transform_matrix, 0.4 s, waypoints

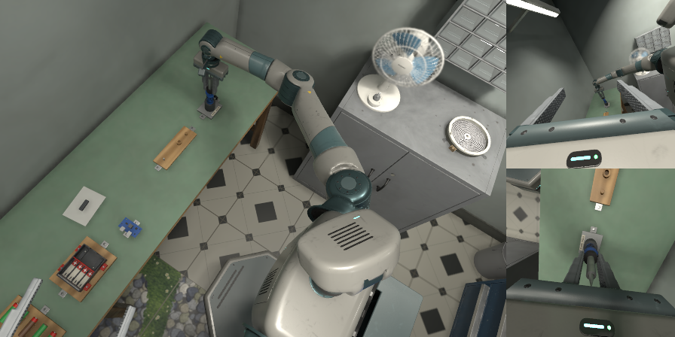R 702 -539 949, 1 0 -100, 100 6 1, 31. L 383 259 1531, 30 -95 -7, -91 -26 -32, 128. Base. Camera 218 177 2094, 11 -40 -91, -84 -53 13
right matrix: -0.062 0.998 0.007 0.702 0.998 0.062 -0.004 -0.539 -0.004 0.007 -1.000 0.949; gripper: 0.031
left matrix: -0.283 -0.911 0.301 0.383 -0.159 -0.264 -0.951 0.259 0.946 -0.317 -0.070 1.531; gripper: 0.128
base: 0.000 0.000 0.000

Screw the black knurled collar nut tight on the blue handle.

right matrix: 0.843 0.538 0.009 0.703 0.538 -0.843 0.002 -0.539 0.009 0.003 -1.000 0.949; gripper: 0.001
left matrix: -0.284 -0.911 0.301 0.383 -0.159 -0.264 -0.951 0.259 0.946 -0.318 -0.070 1.531
base: 0.000 0.000 0.001
